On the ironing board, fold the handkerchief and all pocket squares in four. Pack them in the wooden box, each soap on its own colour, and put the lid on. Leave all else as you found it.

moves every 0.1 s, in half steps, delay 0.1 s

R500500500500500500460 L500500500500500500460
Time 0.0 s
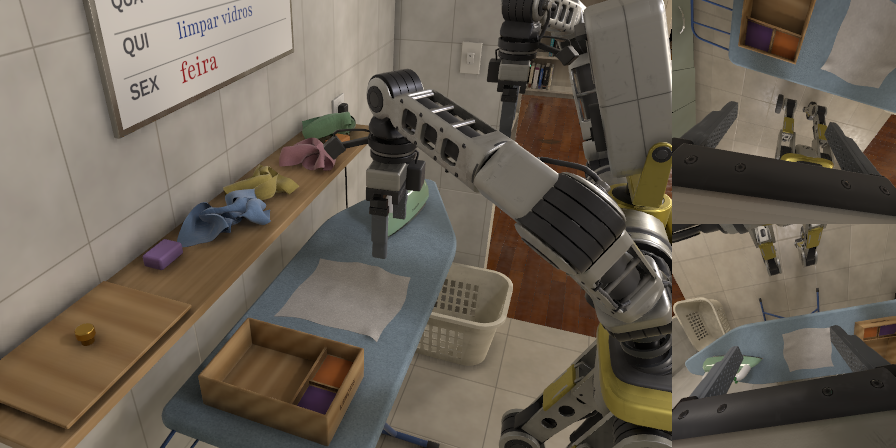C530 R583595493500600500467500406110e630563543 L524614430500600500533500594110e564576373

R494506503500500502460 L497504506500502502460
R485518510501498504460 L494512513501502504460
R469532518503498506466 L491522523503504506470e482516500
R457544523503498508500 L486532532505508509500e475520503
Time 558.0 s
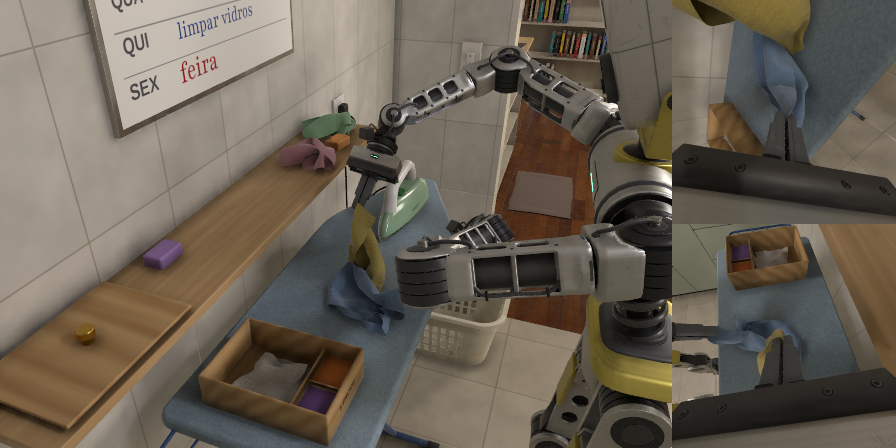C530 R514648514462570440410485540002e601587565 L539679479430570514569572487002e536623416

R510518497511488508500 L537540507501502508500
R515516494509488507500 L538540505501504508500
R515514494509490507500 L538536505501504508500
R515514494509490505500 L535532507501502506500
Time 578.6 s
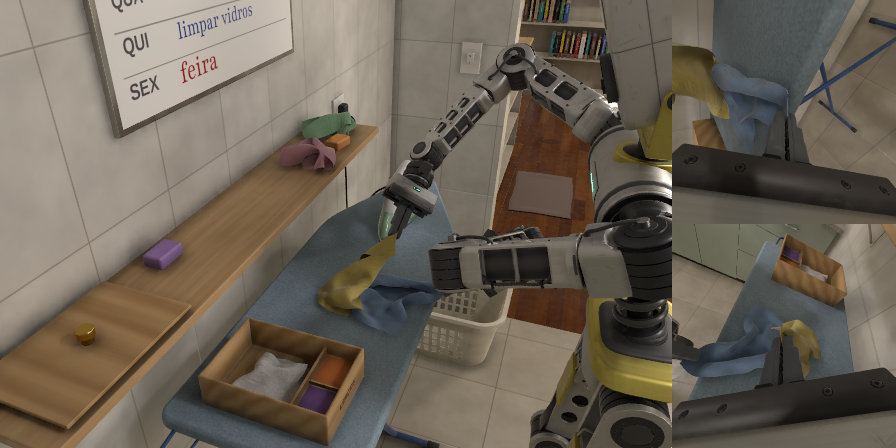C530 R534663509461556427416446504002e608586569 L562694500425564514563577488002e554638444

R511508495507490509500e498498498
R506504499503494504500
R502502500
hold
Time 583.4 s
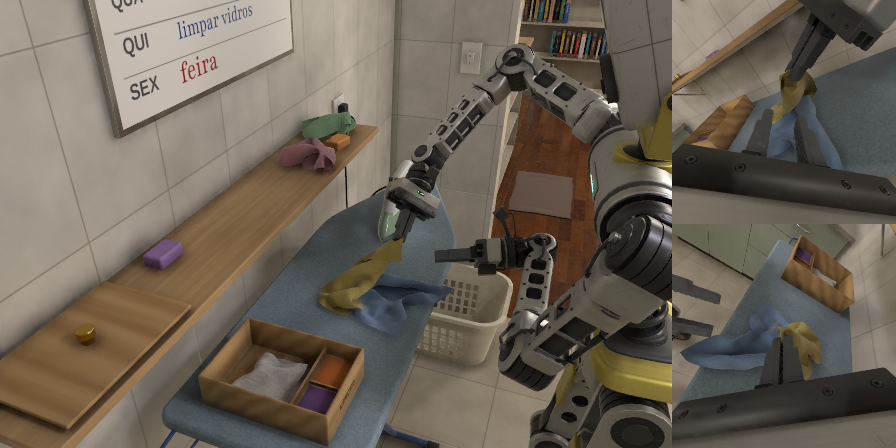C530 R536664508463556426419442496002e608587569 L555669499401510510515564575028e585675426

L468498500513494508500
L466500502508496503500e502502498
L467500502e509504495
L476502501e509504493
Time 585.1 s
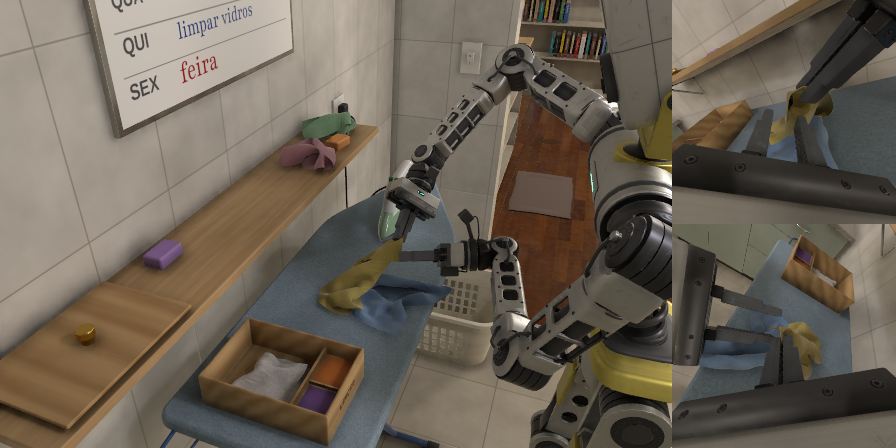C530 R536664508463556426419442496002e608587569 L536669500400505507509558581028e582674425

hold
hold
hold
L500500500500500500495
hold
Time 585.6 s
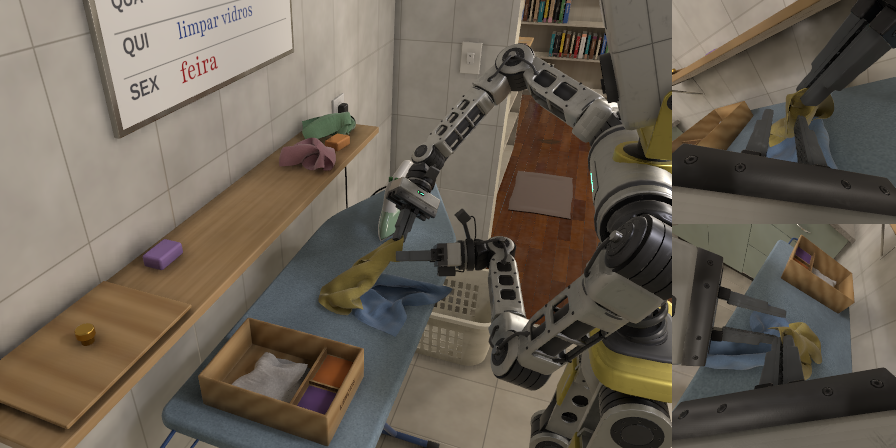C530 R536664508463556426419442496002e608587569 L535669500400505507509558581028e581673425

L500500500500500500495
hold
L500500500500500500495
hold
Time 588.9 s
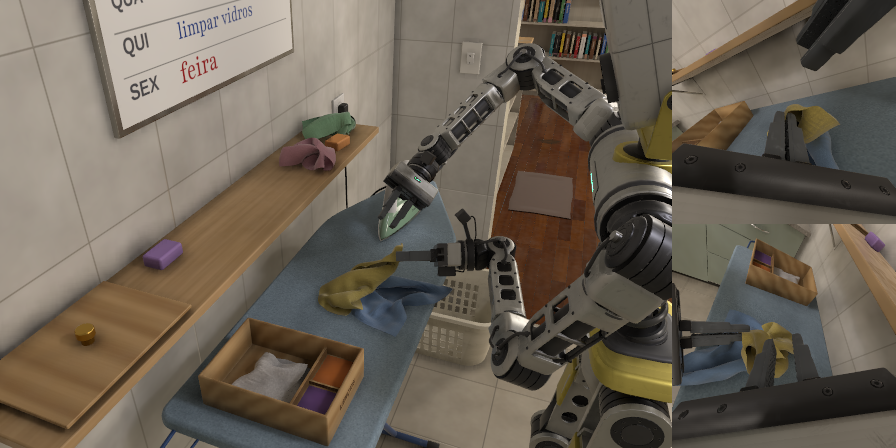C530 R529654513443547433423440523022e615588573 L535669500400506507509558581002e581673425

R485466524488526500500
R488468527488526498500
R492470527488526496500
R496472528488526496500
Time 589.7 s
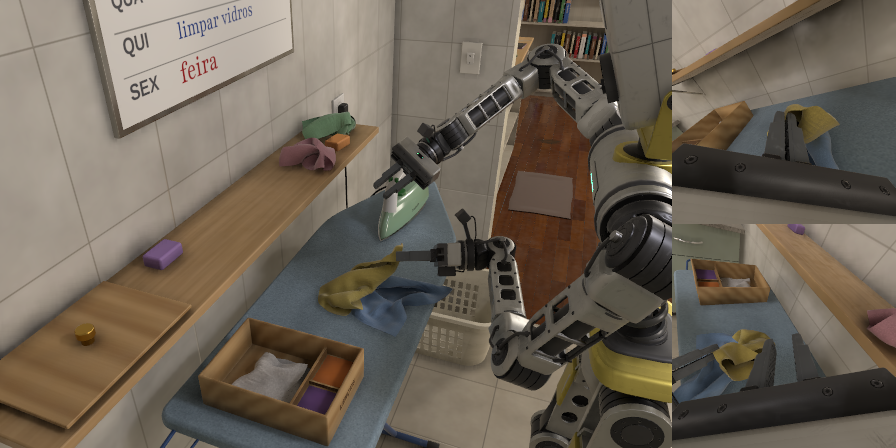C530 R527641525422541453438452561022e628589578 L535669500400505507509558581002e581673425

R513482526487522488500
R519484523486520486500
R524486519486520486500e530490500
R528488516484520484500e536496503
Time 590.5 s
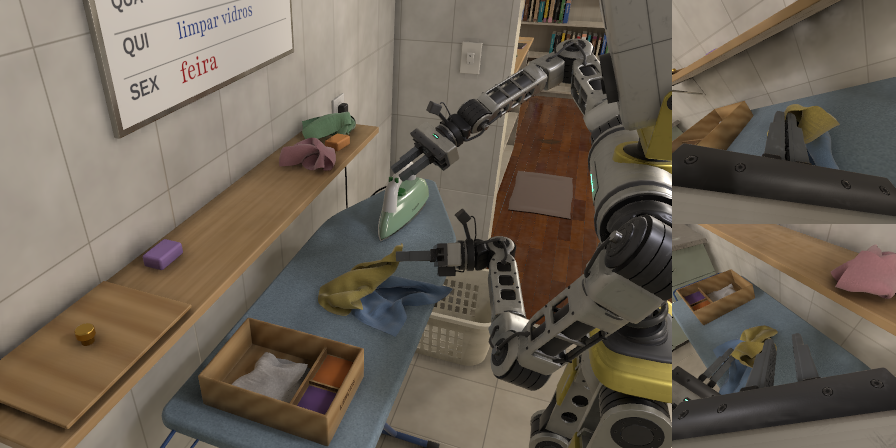C530 R538635532420550466452481585022e643586580 L535669500400505507509558581002e581673425

R548496490485506480500e541534507
R542496487486504482500e535536507
R534498490490502487500
R521500493493500493500
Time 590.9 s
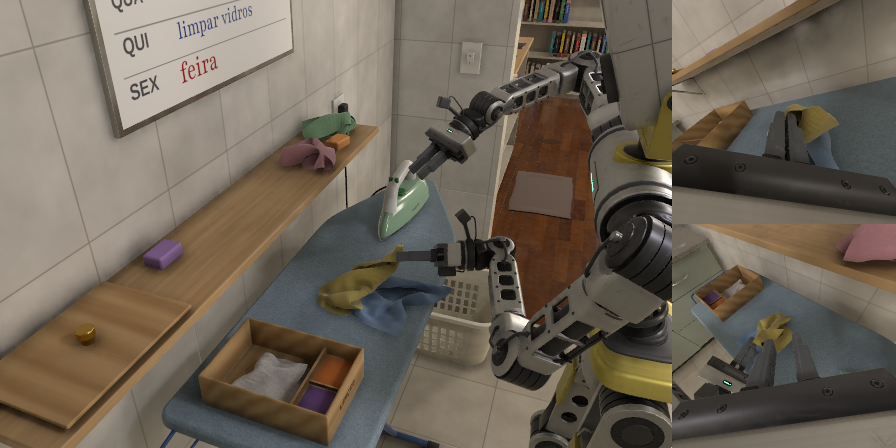C530 R547635531425556464454496589022e652593581 L535669500400505507509558581002e581674425

hold
R502500500500500498500
hold
hold
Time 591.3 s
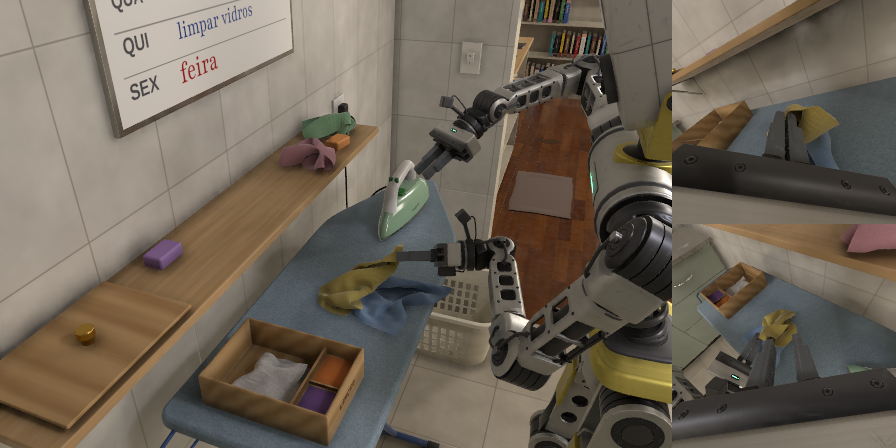C530 R550634530427557462454500589022e655595581 L535669500400506507509558581002e581674425

L504502501494500497500
L508502501489502494500
L512504502485502492500
L516506502481502491500
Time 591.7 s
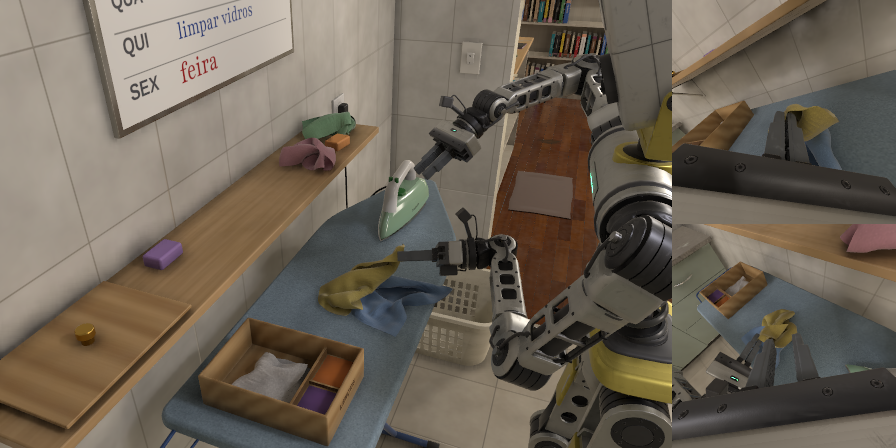C530 R550634530427557462454500589022e655595581 L536670500401509507511562578002e581674425

L520506503477504489500
L520508503474504486500
L520508501472504486500
L520508501474504486500e501496508
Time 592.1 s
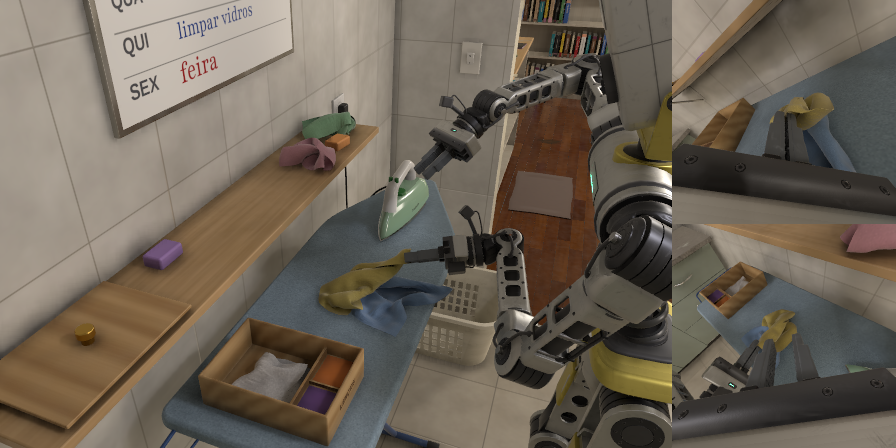C530 R550634530427557462454500589022e655595581 L540671501402518507519574565002e583674426

L520510503474506486500e497494510
L518510502472506486500e493492509
L518510502472508486500e493494507
L520510503474510486500e497498506
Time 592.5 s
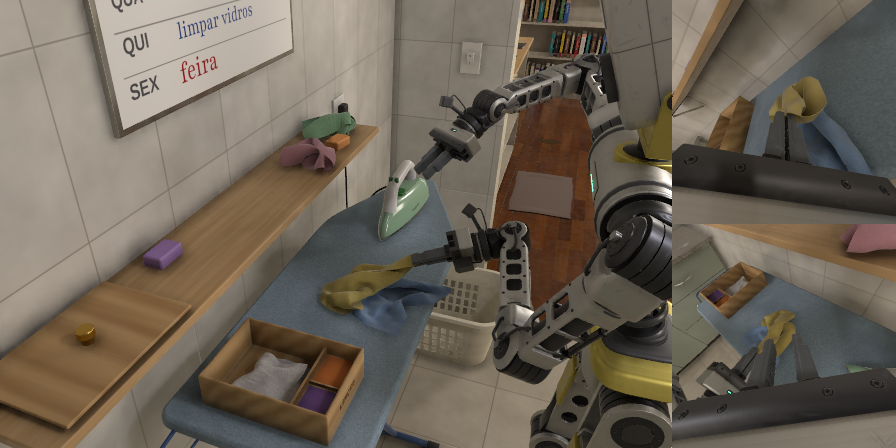C530 R550634530427557462454500589022e654595581 L544673501405530507529583547002e583673428

L520512503474512486500
L518512502474514484500
L516512502474512484500
L518514502474512484500
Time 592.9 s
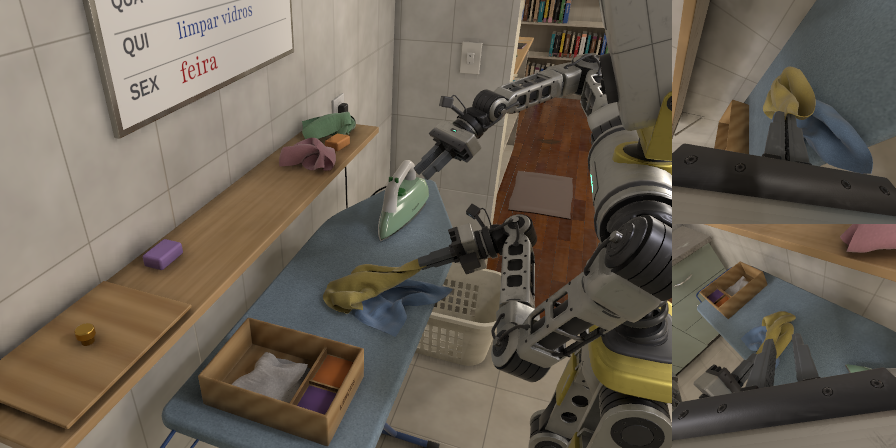C530 R550634530427557462454500589022e655595581 L548676501409541509542587526002e582673429

L518516502476512487500
L518516502478512485500e491492507
L520516501478512485500e489492507
L520516501480510485500e497496508
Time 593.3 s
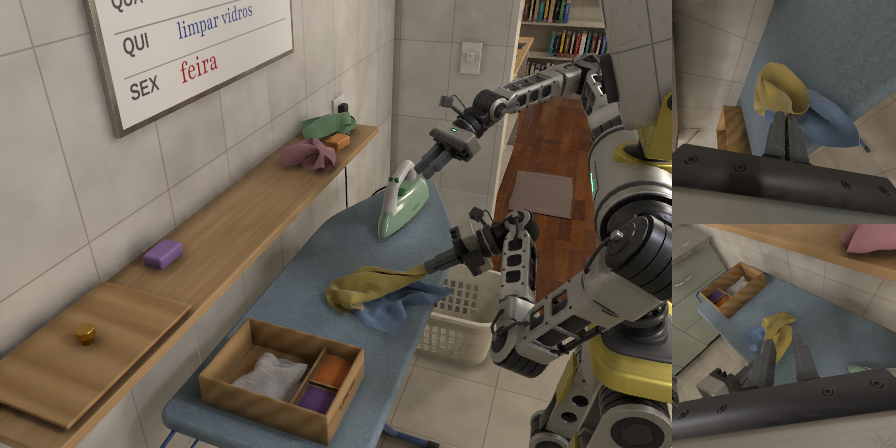C530 R550634530427557463454500589022e655595581 L552679502415552508553585506002e582672430

L520520501485508488500e501500506
L520522501491504489500e499498504
L520526501495502489500e504500501
L518526500497500490500e502500500
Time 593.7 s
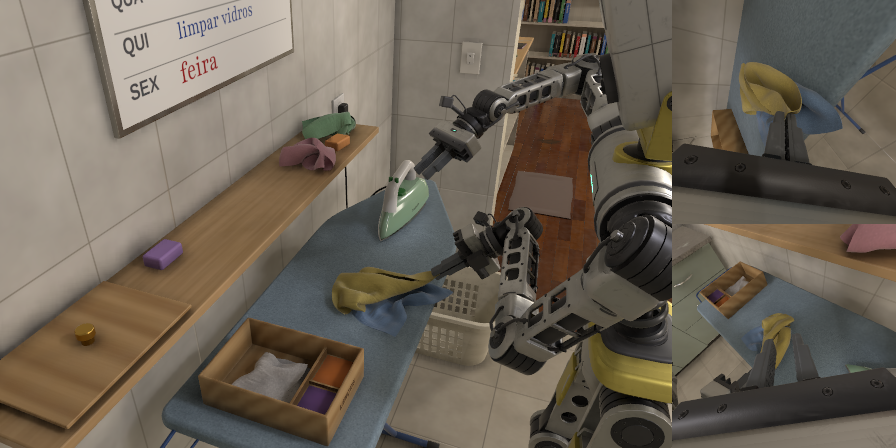C530 R550634530427557462454500589022e655595581 L557684502421560506560580495002e582671432

L516522500e496500499
L512514500501500496500e494498499
L506508499e496498497
hold
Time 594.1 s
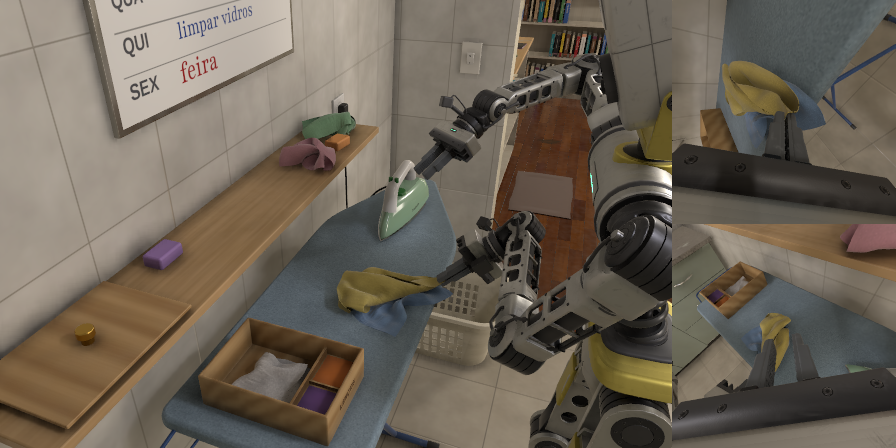C530 R550634530427557462454500589022e655595581 L560688502423564506564577494002e581671432

hold
hold
hold
L502502500
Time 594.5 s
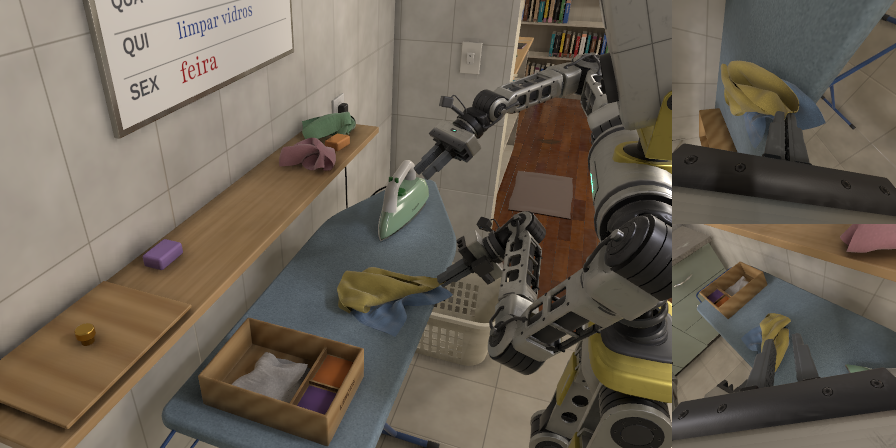C530 R550634530427557462454500589022e654595581 L560688502423564506564577494002e581671432

L504504501
L508506503500502502500
L512508504
L512508502502502502500
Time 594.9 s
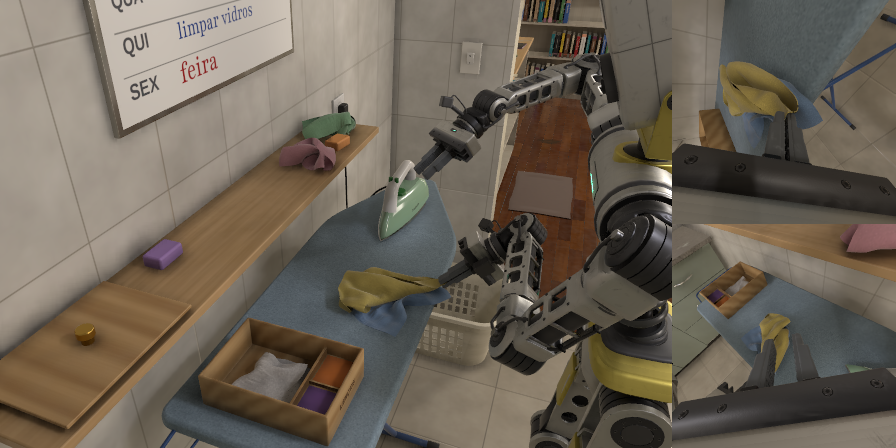C530 R550634530427557462454500589022e654595581 L561689502423563507563577494002e582671432

L512508502502502502500e494498499
L510508501500502502500
L506506501500500502500
hold
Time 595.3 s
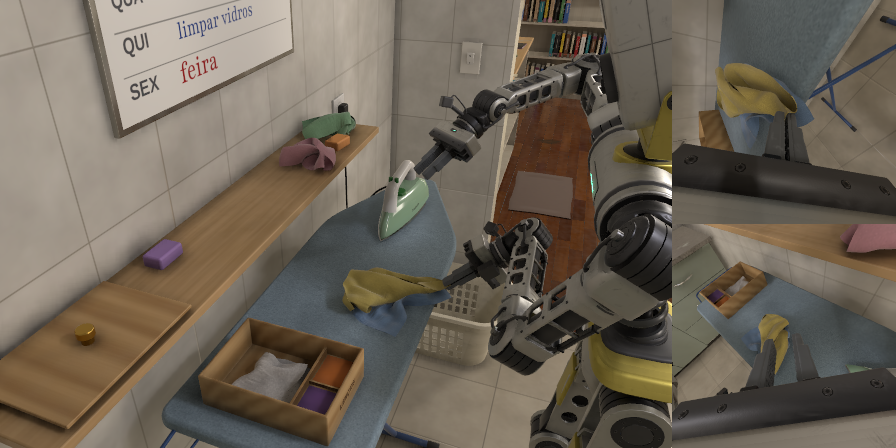C530 R550634530427557462454500589022e654595581 L563691502422562508562578494002e582671432

hold
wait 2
L500500500500500500514
hold
hold
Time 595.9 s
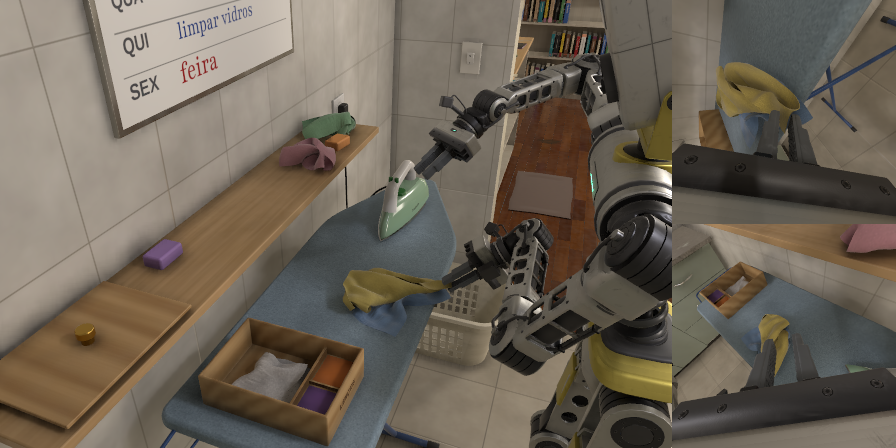C530 R550634530427557462454500589022e654595581 L564691502422562508561579494016e582671432

hold
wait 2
L500500500500502500500
L504496499500504500500
L506492499500506500500
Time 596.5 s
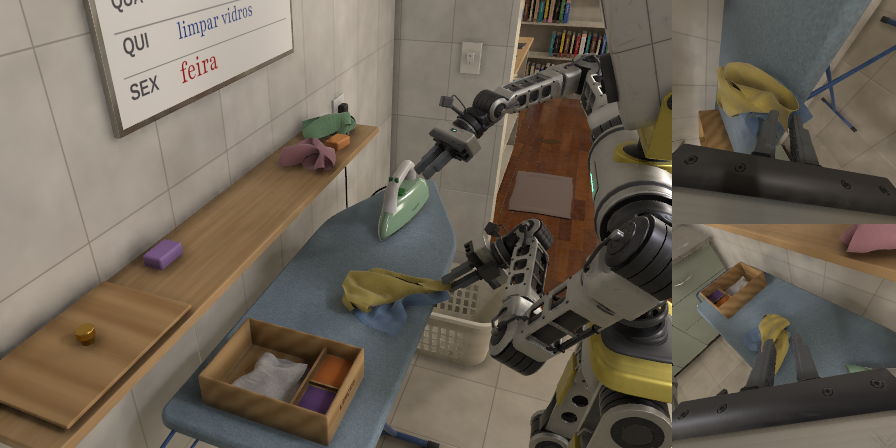C530 R550634530427557462454500589022e654595581 L564691502422562508561579494016e582671431

L510488497500510500500
L515486496500512500500e504508486
L517488494500514500500e509512481
L519492494500518500500e509512477
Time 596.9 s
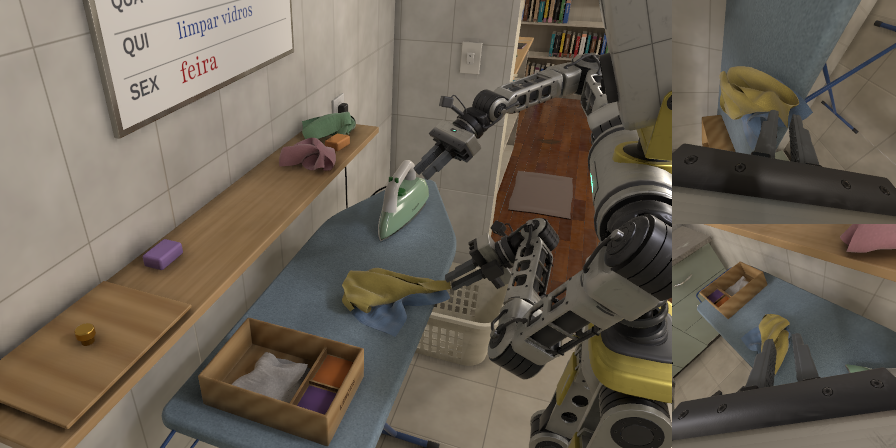C530 R550635530427557462454500589022e655595581 L566688502423562514561579490016e582672429

L519498492500522500500e510514469
L519502492500522500500e511516465
L517504490500522502500e502512466
L517506492500520502500
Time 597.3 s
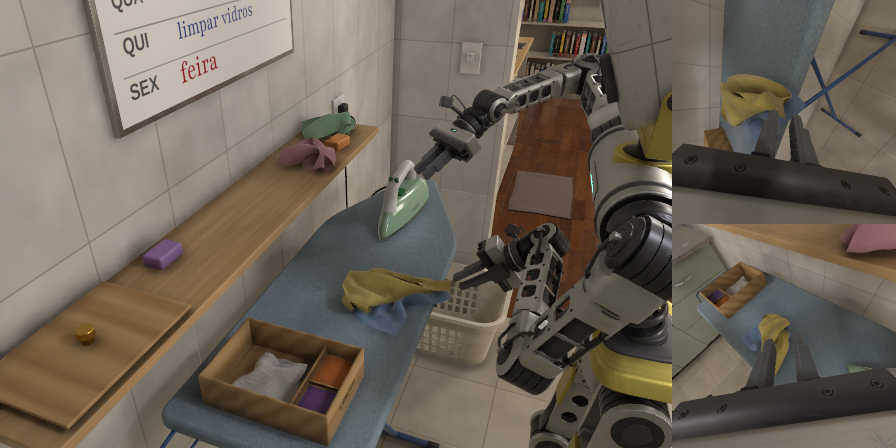C530 R550634530427557462454500589022e655595581 L570688500426562525559579481016e584675423

L513506494500516500500
L509506495500512498500
L504504497
hold
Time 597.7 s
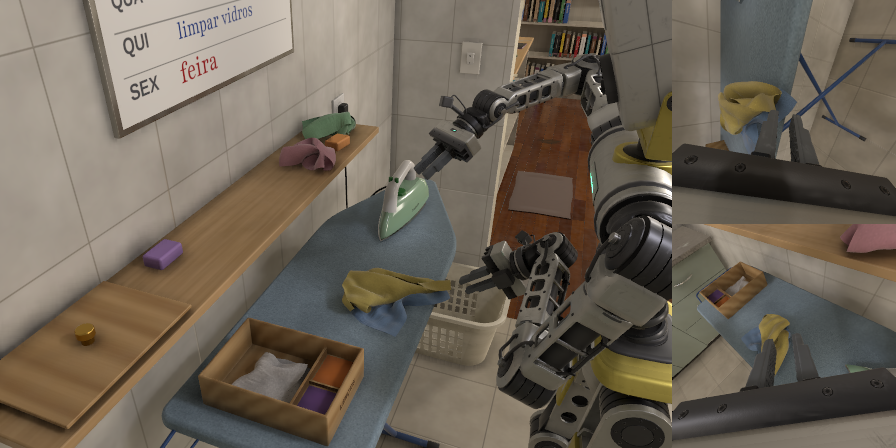C530 R550634530427557462454500589022e655595581 L573689498429562534556579473016e582676417

hold
L500500500500500500540
L500500500500500500540
L498500500500500500533
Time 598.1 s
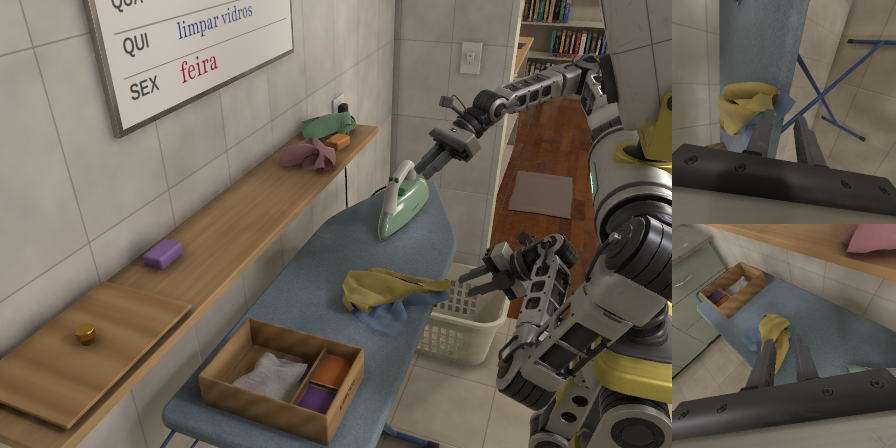C530 R550634530427557462454500589022e655595581 L573689498430562535556579473027e582676417

hold
hold
L500502500500500502500
L498504500501498504500
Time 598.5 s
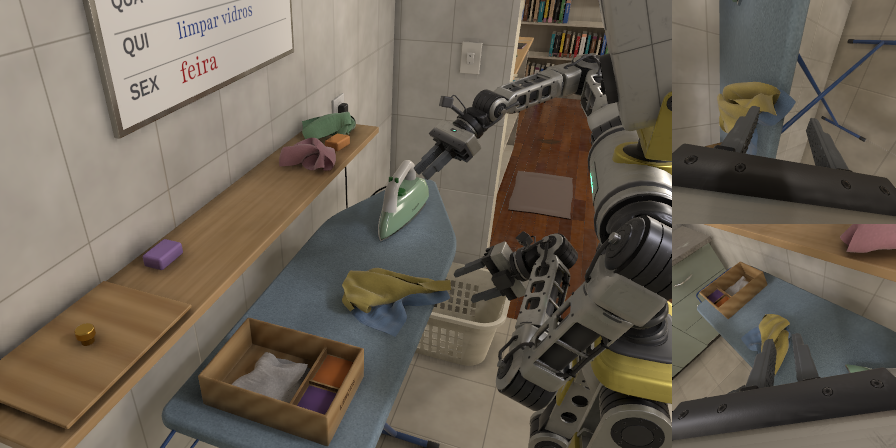C530 R550634530427557462454500589022e655595581 L573689498429562535555579473060e582676417

L494510499501498506500
L492514499503500506500
L490516501503500506500
L490518503
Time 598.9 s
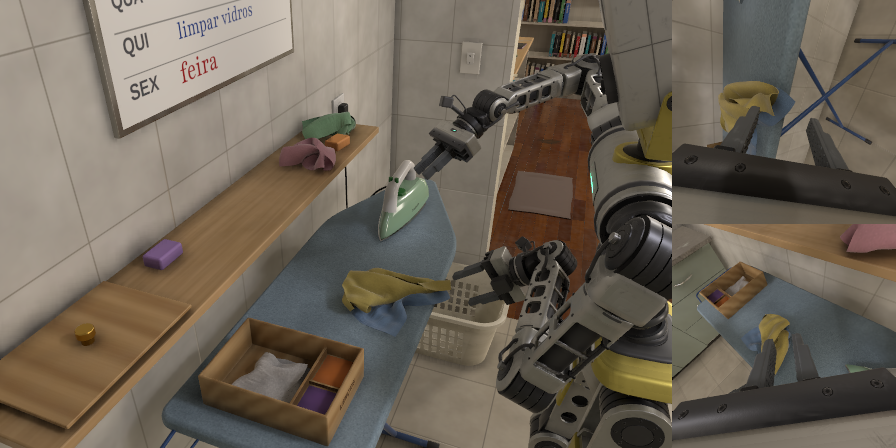C530 R550634530427557462454500589022e655595581 L572691498427559535553581474060e582676416

L489518505
L487518506
L485514508
L483510508
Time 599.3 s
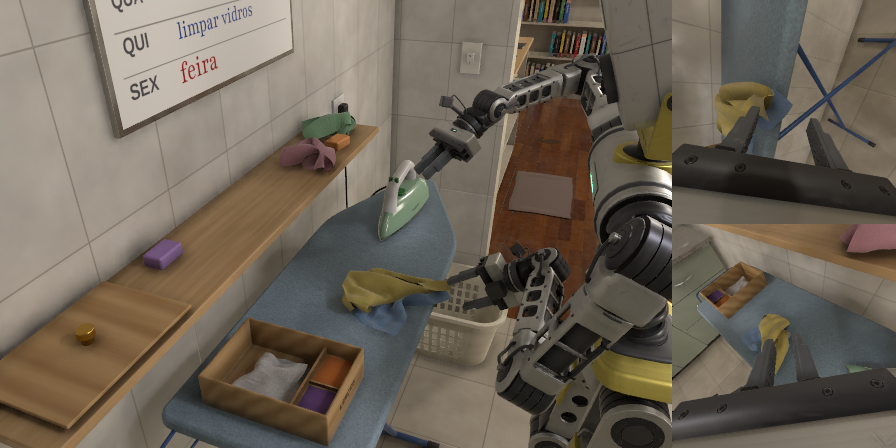C530 R550634530427557462454500589022e655595581 L569695499426557535551582475060e581676415

L481506508
L479502509
L476500511
L478498511
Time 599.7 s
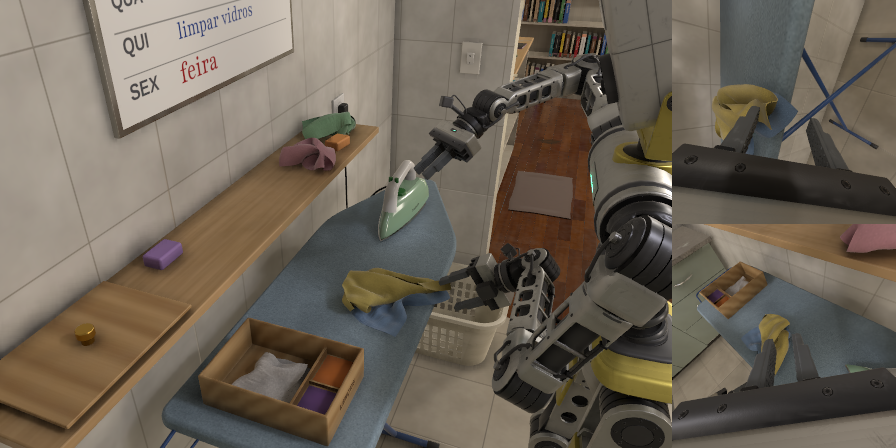C530 R550634530427557462454500589022e655595581 L565696501426557535551582475060e580675415

L479496509
L481494510
L485492508
L491488505
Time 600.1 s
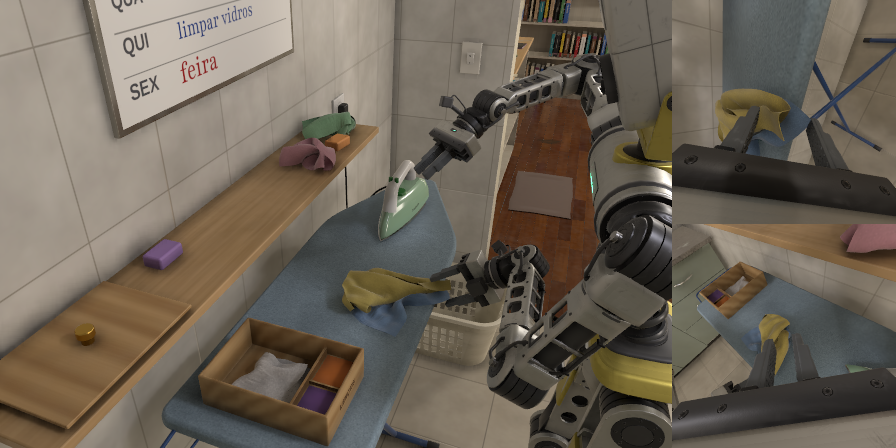C530 R550634530427557462454500589022e655595581 L560695504426557535551582475060e578674416

L496482501
L498478502
L498482502
L500486500
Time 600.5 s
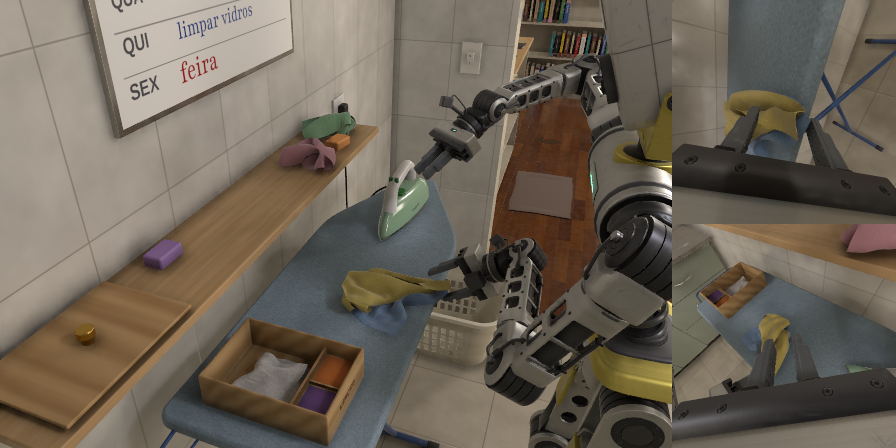C530 R550634530427557462454500589022e655595581 L559691504426557535551582475060e577674417

L500490500
L500496500
hold
hold
L502502498500500500494
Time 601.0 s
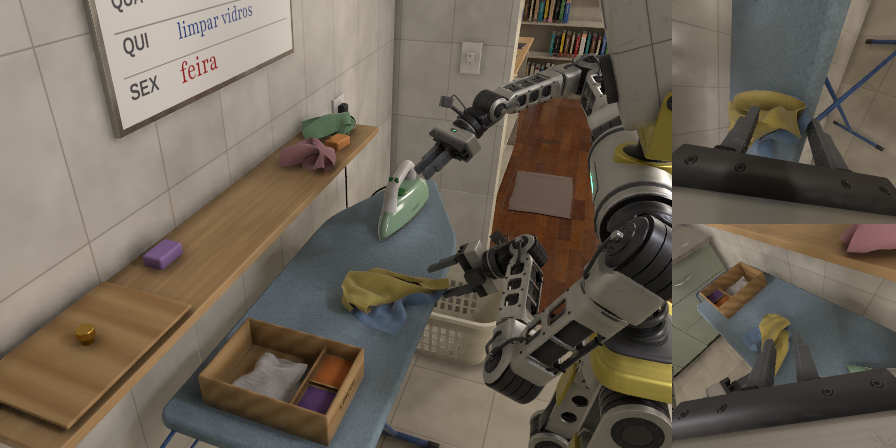C530 R550634530427557462454500589022e655595581 L559690504426557535551582475060e576673418

L504504499
L506506499500500500494
L506508499
L508508497500500500494
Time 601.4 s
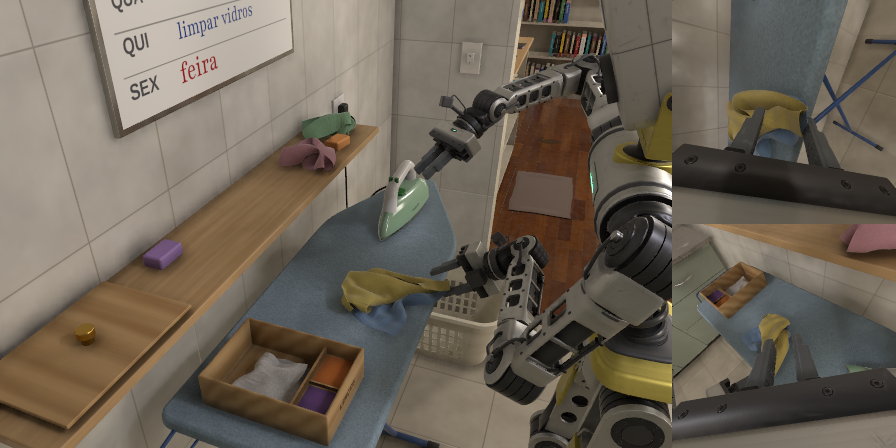C530 R550634530427557462454500589022e655595581 L560691504426557535551582475048e577674418

L508508497
L508508497500500500494e498498498
L508508497
L506506497500500500494
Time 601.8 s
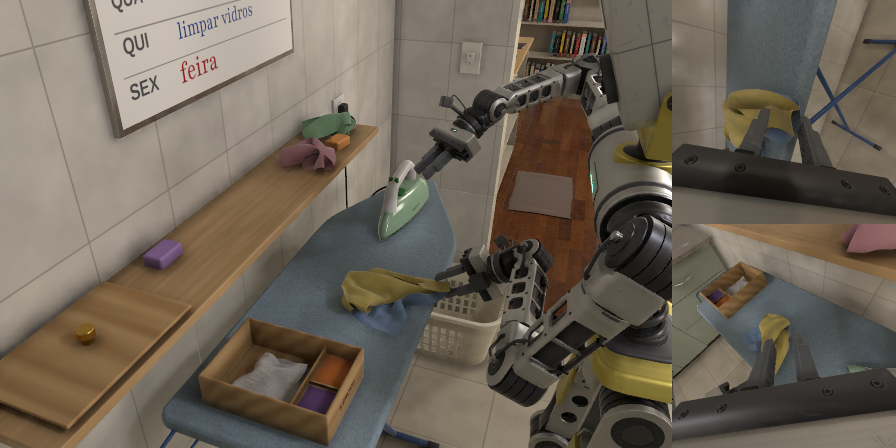C530 R550634530427557462454500589022e655595581 L562692503426557535551582475036e578674417

L504504499
L502502500500500498494
hold
L500500500500500500494
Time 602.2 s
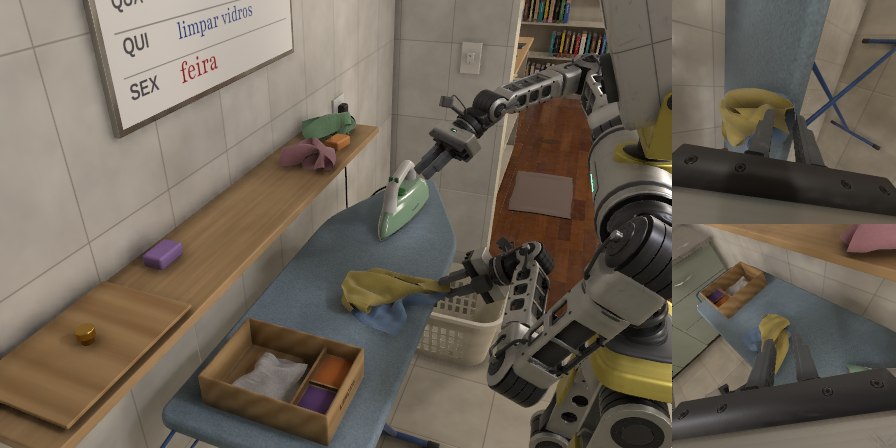C530 R550634530427557462454500589022e654595581 L563693503426557535552582475024e578674417

hold
L500500500500500500494
hold
L500500500500500500496
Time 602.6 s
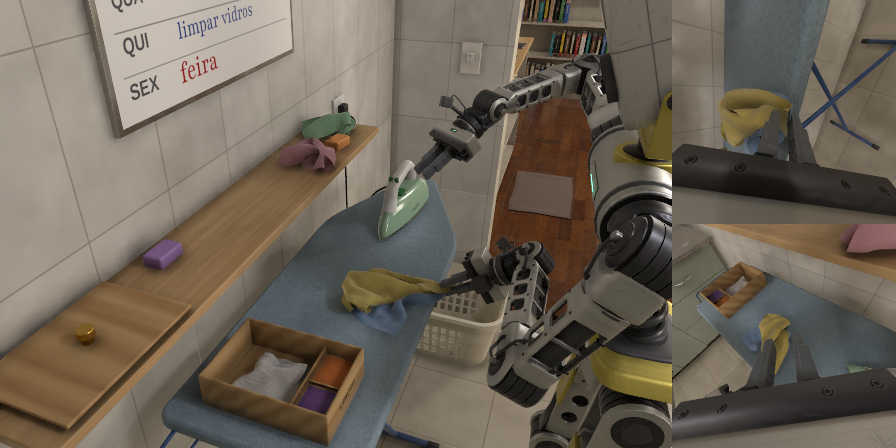C530 R550634530427557462454500589022e654595581 L563694503426558535552582475012e578674417

hold
L500500500500500500497
hold
hold
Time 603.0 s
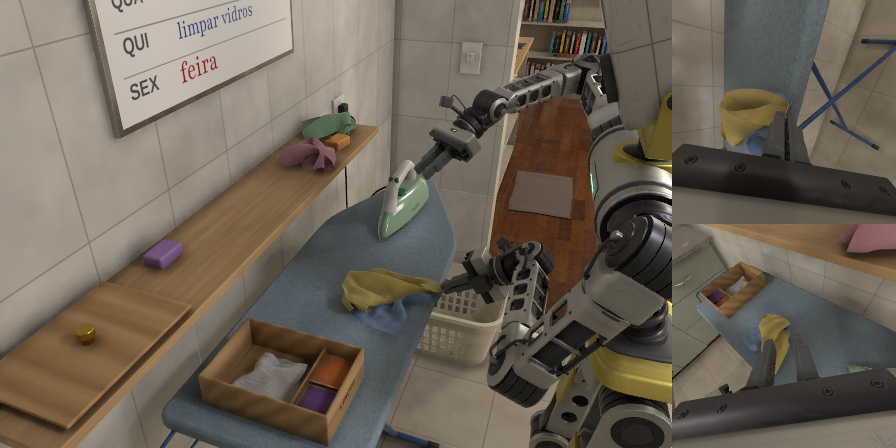C530 R550634530427557462454500589022e654595581 L563694503426558535552582475002e578674417

hold
L496490499
L490480497499500496500
L483468494497500492500
L479460491495500491500
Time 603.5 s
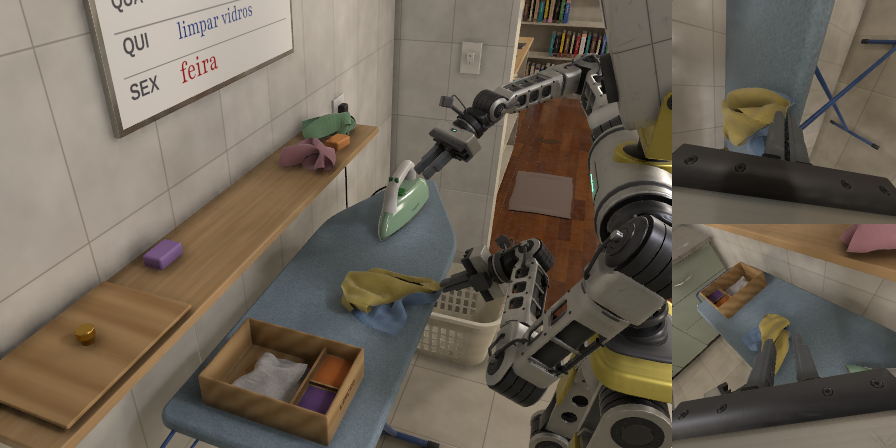C530 R550634530427557462454500589022e654595581 L562691503427559535553581475002e577674417

L477454489495500489500
L477450489493500489500
L476448487493500489500
L476448485495500489500
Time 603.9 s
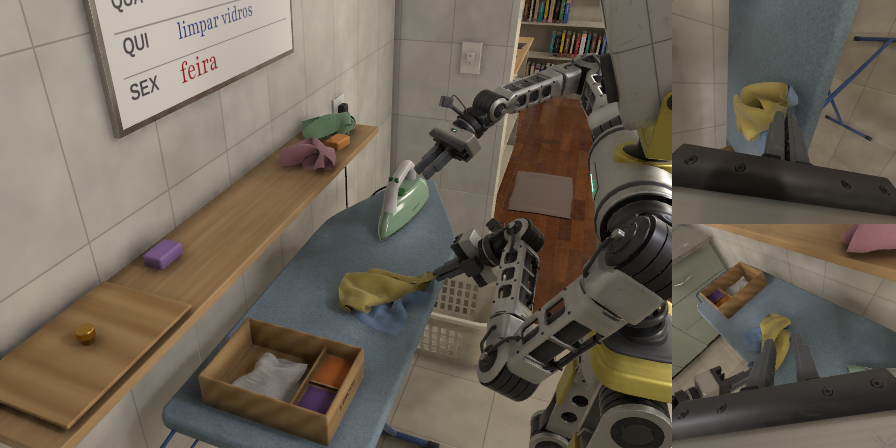C530 R550634530427557462454500589022e655595581 L557682500432565533559576472002e573672418

L476448483495500489500
L476448481493500489500
L476450481493500489500
L478450483495500489500e464472513
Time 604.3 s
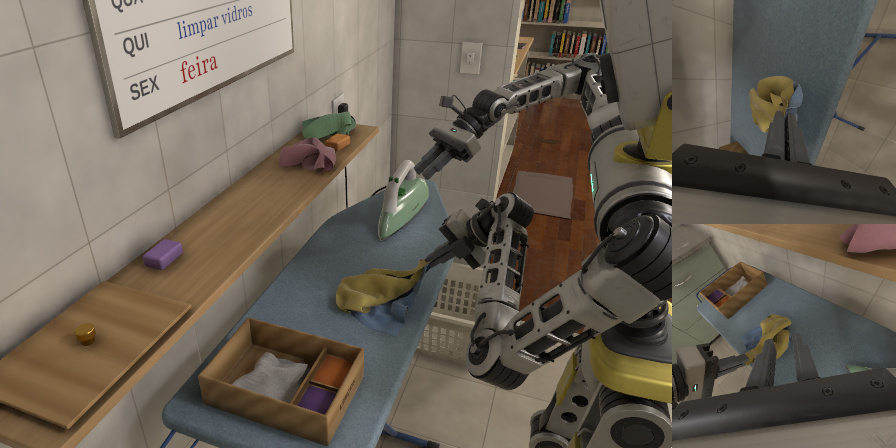C530 R550634530427557462454500589022e655595581 L552670497438572530565569468002e569668421

L485458490499502492500e414430497
L487472488497500494500e393404484
L486480484495498495500e423418484
L487478488497498494500e455444490
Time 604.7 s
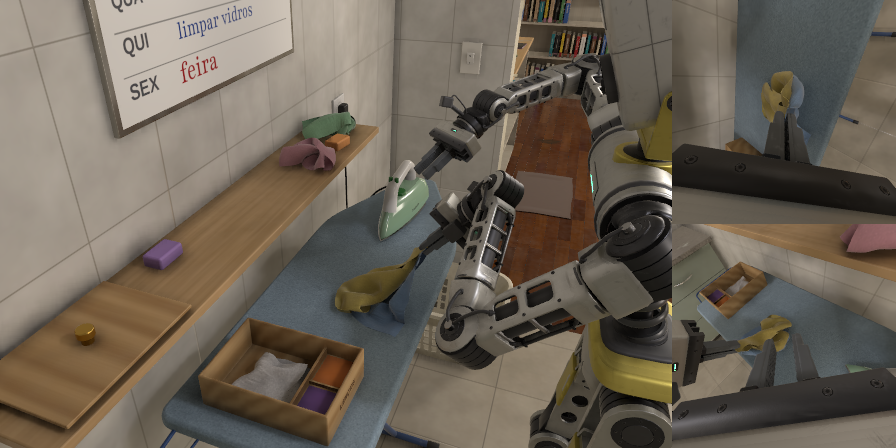C530 R550634530427557462454500589022e655595581 L548661494443577529569564466002e554655421

L487468488497500492500e461446491
L484456484495500491500e457434488
L482448482495498489500e461428489
L482446482495498489500e467430490
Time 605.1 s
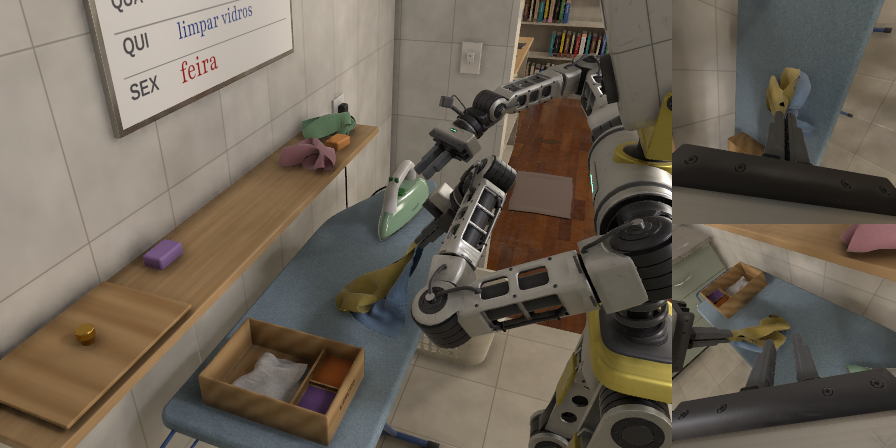C530 R550634530427557462454500589022e655595581 L545654491447581526572559464002e544642419

L484446482495500489500e472432486
L484446482495498489500e474430482
L484444484495498489500e478426483
L486444484495498489500e482424482
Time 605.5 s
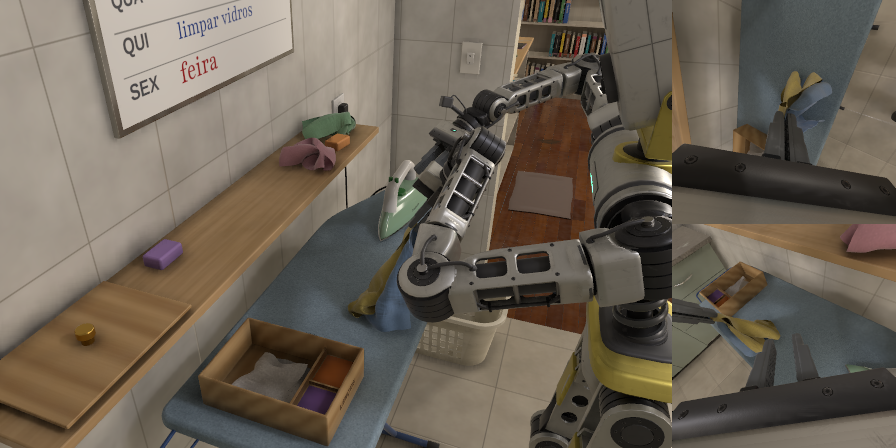C530 R550634530427557462454500589022e655595581 L541642487453585522577552463002e537626416

L486444484495498489500e487422478
L486444484495498489500e492422481
L488444484495498489500e497422477
L488444484495498489500e501426478
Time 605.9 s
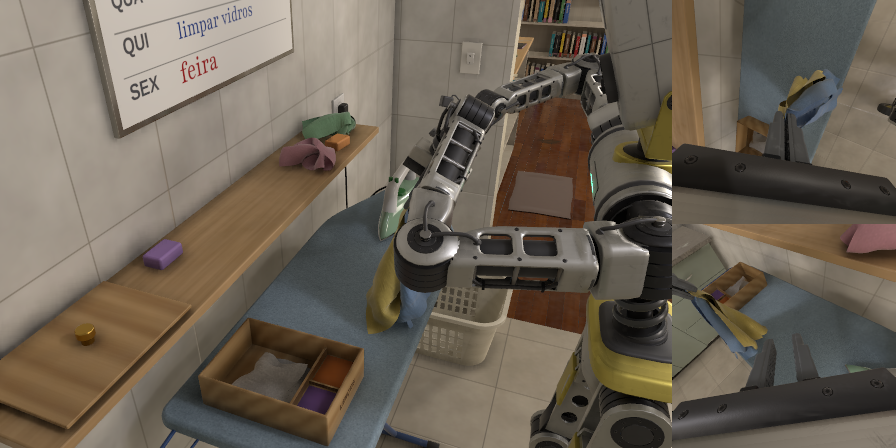C530 R550634530427557462454500589022e654595581 L538631484459589519581545463002e534609412

L490444485495496491500e505432480
L492446487497496492500e508438485
L493456489497498492500e508454487
L495468491497500494500e507464491
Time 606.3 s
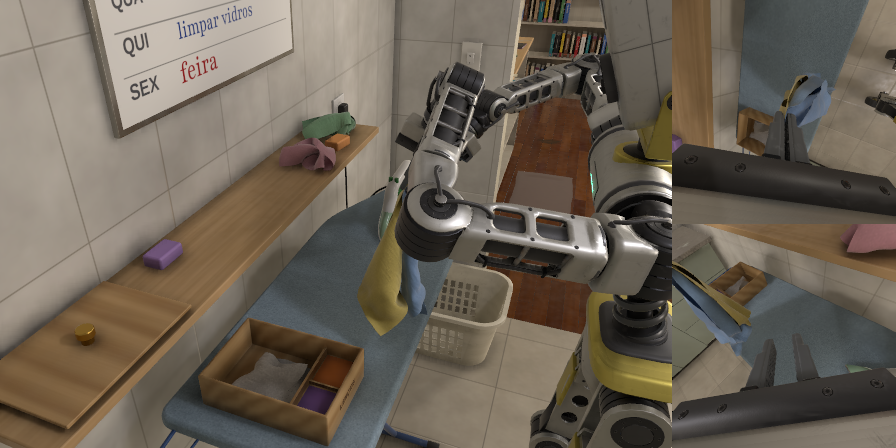C530 R550634530427557462454500589022e654595581 L536618480466593515585537464002e535594408

L497482496e505478495
hold
hold
hold
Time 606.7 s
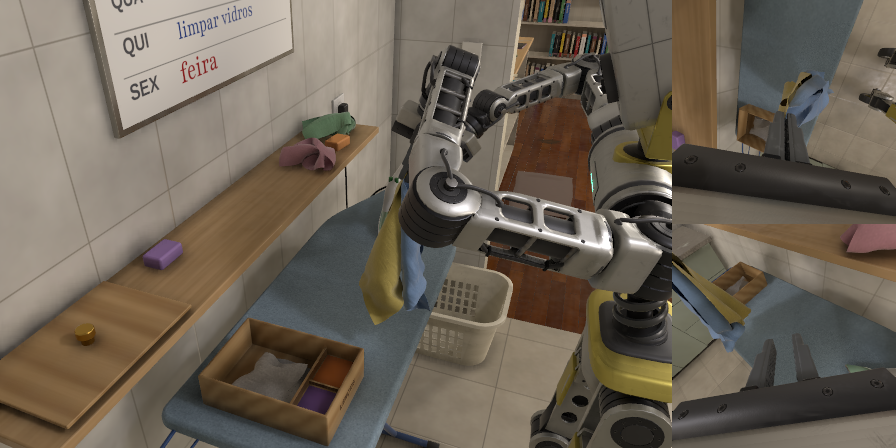C530 R550634530427557462454500589022e654595581 L535613479468594513586534463002e536589407

hold
hold
hold
hold
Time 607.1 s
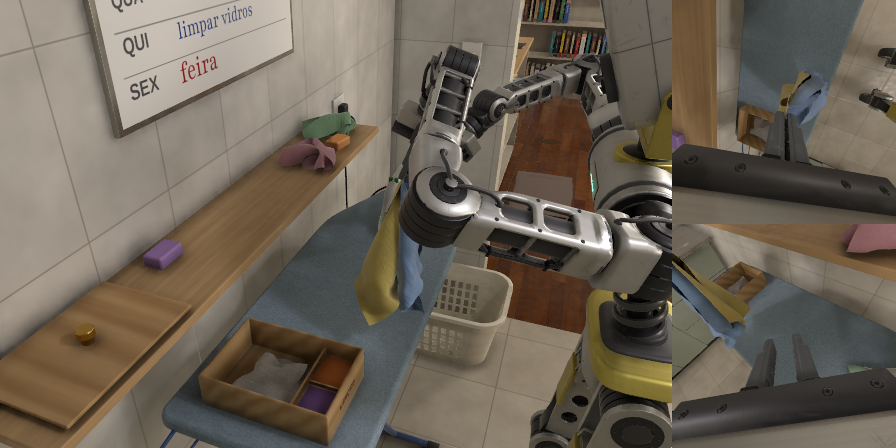C530 R550634530427557462454500589022e654595581 L535613479468594513586534463002e536589407

hold
hold
hold
hold
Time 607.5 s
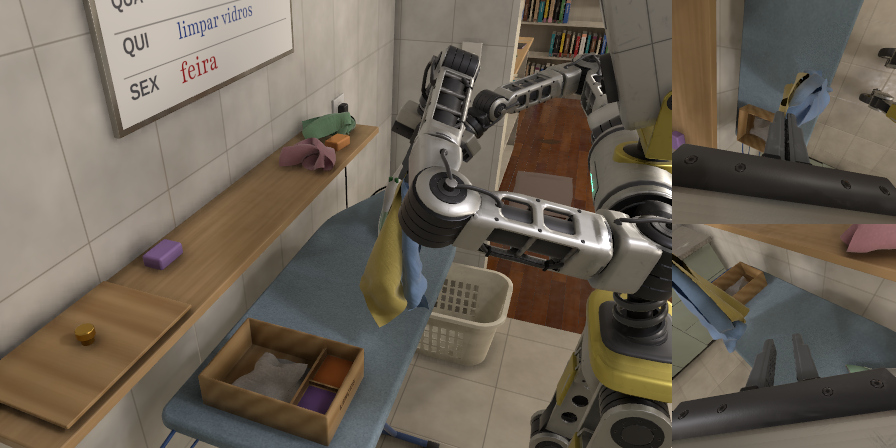C530 R550634530427557462454500589022e654595581 L535613479468594513586534463002e536589407

hold
hold
hold
hold
